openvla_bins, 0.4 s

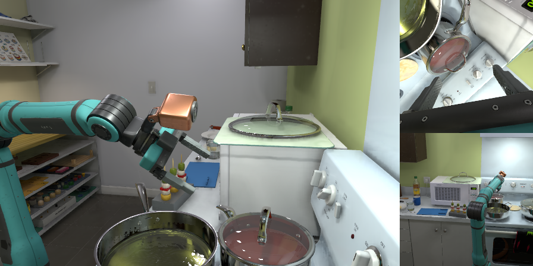R -6 86 662, 84 53 13, 33 -67 66, 98. Base. Camera 491, -2 -97 -23

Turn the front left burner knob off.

202 138 111 150 128 117 226 128 128 128
